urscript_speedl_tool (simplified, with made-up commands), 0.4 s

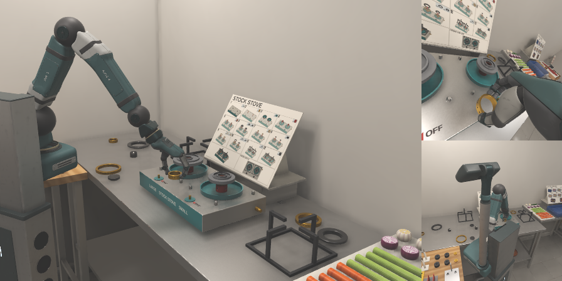R -120 546 1417, 5 99 13, 93 0 -36, 43, tips 15 17 124, 24 75 125, 7 75 125. Base. Camera 695, 0 29 96, 100 -1 0

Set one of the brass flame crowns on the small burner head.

speedl(in_tool([0.093, 0.205, -0.057, 0.00, -0.01, -0.07]), a=5)
rq_move(181)
set_thumb([0.000, 0.000, 0.000])
set_index([0.000, 0.000, 0.000])
set_middle([0.000, 0.000, 0.000])
set_base([0.000, 0.000, 0.000])
